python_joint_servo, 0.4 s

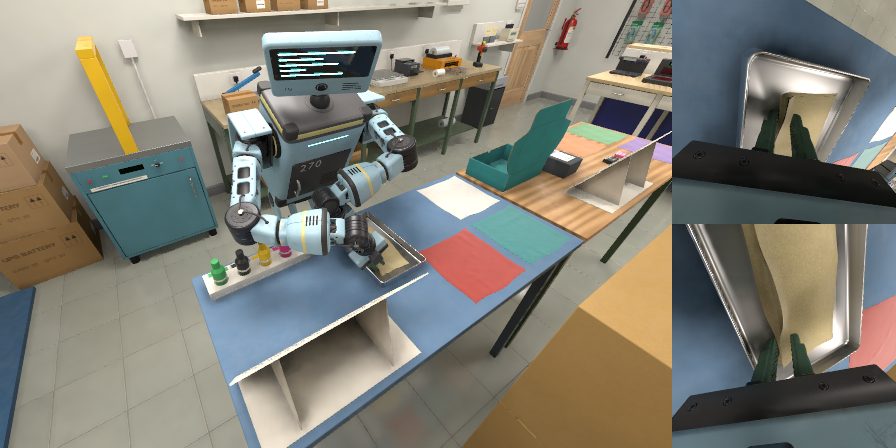R joints 98 30 -80 88 91 -67 -126, 544 -52 24, 0 47 -88, 1 88 47, 19. L joints 116 -12 -106 86 -86 102 98, 373 -44 25, 0 47 -89, -1 89 47, 19. Torso joints 410. Base. Camera 1044 -527 740, -66 42 -63, 54 84 -1
right.servo_j([1.717, 0.518, -1.395, 1.539, 1.580, -1.176, -2.194])
right.gripper.move(0.019)
left.servo_j([2.028, -0.207, -1.851, 1.502, -1.493, 1.772, 1.708])
left.gripper.move(0.019)
torso.move(0.410)
base.move(0.000, 0.000, 0.000)

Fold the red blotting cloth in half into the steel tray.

right.servo_j([1.795, 0.524, -1.381, 1.564, 1.598, -1.283, -2.145])
left.servo_j([2.083, -0.187, -1.769, 1.533, -1.457, 1.783, 1.713])
